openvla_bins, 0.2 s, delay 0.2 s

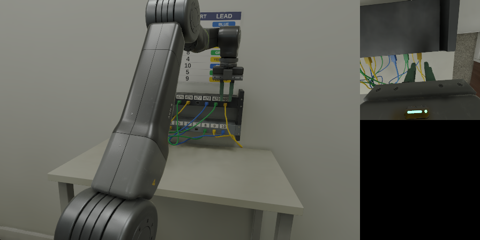R 179 -85 862, -1 95 31, 98 7 -18, 22. Base. Camera 1144, 3 -98 -22

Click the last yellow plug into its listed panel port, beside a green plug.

123 111 96 127 126 128 89 128 128 128
